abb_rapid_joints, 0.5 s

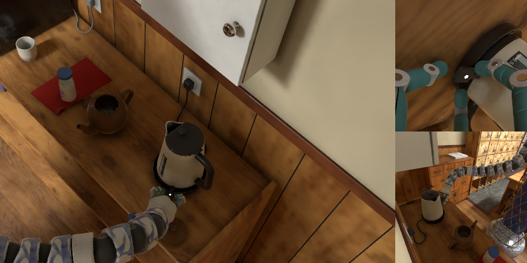R joints 3 11 24 12 -99 24 112, 828 -491 37, 64 33 -69, 62 32 72, 39, tips 0 -27 146, 24 14 147, -24 14 146. Torso joints 705. Camera 329 -906 1459, 44 31 -84, 69 -71 10
MoveAbsJ [3.2,11.1,24.3,11.7,-99.3,23.6,111.6], vmax, fine, tool0;
g_MoveTo 38.7;
Set_thumb [0.0,-27.3,146.3];
Set_index [23.7,13.7,146.6];
Set_middle [-23.7,13.6,146.5];
Set_torso [705.2];

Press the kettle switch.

MoveAbsJ [4.2,11.7,22.8,11.6,-102.4,23.5,111.8], vmax, fine, tool0;
g_MoveTo 39.0;
Set_thumb [0.0,-28.1,146.3];
Set_index [23.7,13.5,146.6];
Set_middle [-24.1,13.7,146.5];
